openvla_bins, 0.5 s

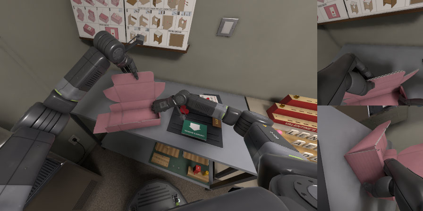R -1 36 718, -15 22 96, -96 21 -20, 4, tips 22 43 124, 21 62 127, 4 61 126, -13 59 120, -28 62 110. L -112 -158 555, 32 56 76, 31 70 -64, 0, tips 9 -35 125, 20 -45 124, 4 -49 123, -12 -51 122, -26 -53 109. Base. Head -12 44. Camera 1381, 1 -68 -73

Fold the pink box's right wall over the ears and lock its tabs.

134 129 128 128 128 128 0 128 128 128 128 128 128 128 128 128 128 128 128 128 128 128 130 122 136 173 131 151 0 128 128 128 128 128 128 128 128 128 128 128 128 128 128 128 128 128 128 128 128
